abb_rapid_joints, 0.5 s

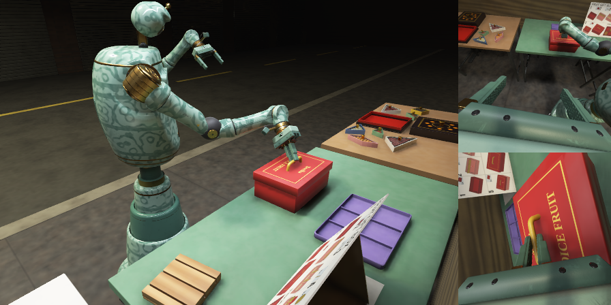R joints 48 -12 5 59 -23 -116 5, 584 -319 139, 10 -76 -65, -43 56 -71, 11. L joints -2 70 45 122 -101 103 -61, 367 363 418, 51 -58 -63, -82 -56 -13, 110. Torso joints 420. Base. Camera 159 -1286 637, 16 90 -41, 98 -18 -1
T_ROB_R: MoveAbsJ [47.7,-11.9,4.6,58.6,-23.0,-115.7,5.3], vmax, fine, tool0;
T_ROB_R: g_MoveTo 11.1;
T_ROB_L: MoveAbsJ [-1.7,70.4,44.5,121.7,-100.6,102.8,-60.5], vmax, fine, tool0;
T_ROB_L: g_MoveTo 110.0;
Set_torso [420.3];
Set_base [0.0,0.0,0.0];

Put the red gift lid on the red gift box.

T_ROB_R: MoveAbsJ [47.1,-11.5,4.2,56.5,-23.3,-113.7,6.6], vmax, fine, tool0;
T_ROB_R: g_MoveTo 0.0;
